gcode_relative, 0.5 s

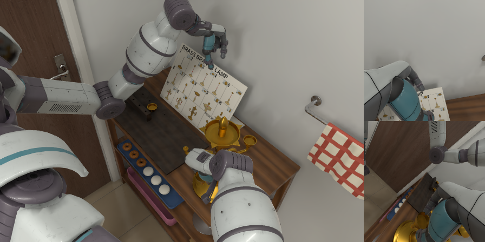R 486 -224 233, 25 6 -97, -3 100 5, 25, tips 21 26 153, 22 87 155, 9 55 79. L 765 8 435, 6 -25 -97, -98 -20 -1, 35, tips 21 -20 153, 22 -96 155, 9 -54 92. Base. Camera 61 -608 1117, 44 51 -74, 76 -65 0

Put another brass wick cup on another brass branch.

T1 G91 G1 X0.0 Y0.0 Z0.0 A0.0 B0.0 C0.0 S30.4
T1 M100 (thumb) -0.2 -8.2 0.3
T1 M100 (index) -1.2 7.9 0.1
T2 G91 G1 X-21.9 Y65.4 Z-86.0 A0.4 B-0.4 C15.1 S36.3
T2 M100 (thumb) 0.0 1.1 0.0
